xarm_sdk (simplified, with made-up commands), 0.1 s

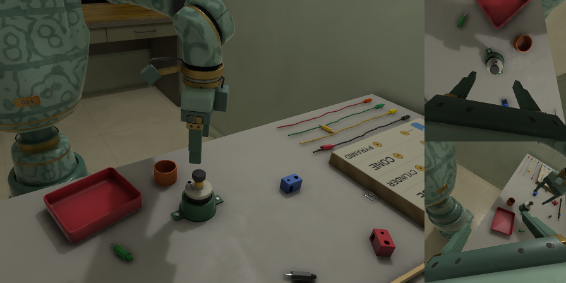R 435 -83 294, -19 72 -66, 72 56 41, 110. L 598 255 167, -1 0 -100, -77 63 1, 80. Base. Camera 1016 7 484, -70 46 -54, 52 85 5
right.set_servo_cartesian([435.1, -83.3, 294.1, 148.6, -39.0, 148.9])
right.set_gripper_position(850)
left.set_servo_cartesian([598.2, 254.9, 167.0, 179.6, -0.1, -129.3])
left.set_gripper_position(619)
base.move(0.0, 0.0, 0.0)

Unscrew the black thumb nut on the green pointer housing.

right.set_servo_cartesian([435.3, -83.7, 293.8, 148.5, -39.0, 148.9])
left.set_servo_cartesian([598.8, 254.8, 157.9, 179.6, -0.1, -132.1])
left.set_gripper_position(549)
base.move(-0.1, -0.1, 0.0)
